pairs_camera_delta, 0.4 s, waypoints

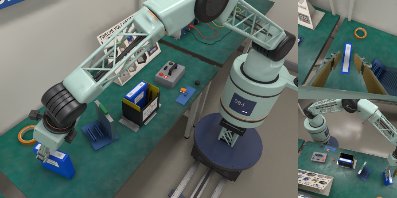R -361 183 871, -42 50 75, 37 -66 65, 60. Base. Camera 932, 3 -69 -72

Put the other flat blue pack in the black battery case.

position x=-1 y=+10 z=+10 rotation rx=-0.1 ry=-0.1 rz=+0.0
